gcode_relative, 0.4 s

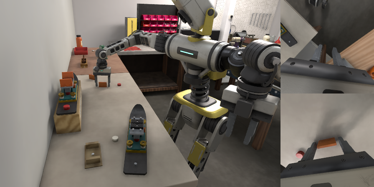R 272 -544 16, 0 0 -100, 82 -57 0, 72. L 334 388 216, -1 0 -100, -21 98 0, 34. Base. Camera 786 555 514, -55 -72 -42, -81 59 3

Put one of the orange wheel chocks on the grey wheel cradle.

T1 G91 G1 X0.1 Y0.7 Z0.8 A0.0 B0.0 C-0.2 S41.3
